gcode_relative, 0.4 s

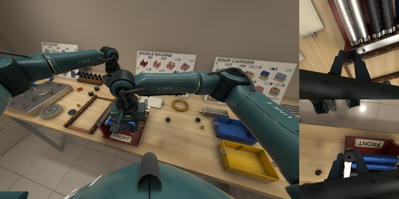R 333 69 139, 0 0 -100, -6 100 0, 25. L 558 173 140, -1 0 -100, -67 75 0, 25. Base. Head 0 42. Camera 112 0 493, 74 0 -67, 0 -100 0

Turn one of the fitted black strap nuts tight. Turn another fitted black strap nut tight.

T1 G91 G1 X-0.1 Y0.1 Z0.0 A-0.2 B-0.8 C-49.2 S0.4
T2 G91 G1 X0.2 Y-0.2 Z-0.2 A-0.2 B0.0 C-49.5 S0.4
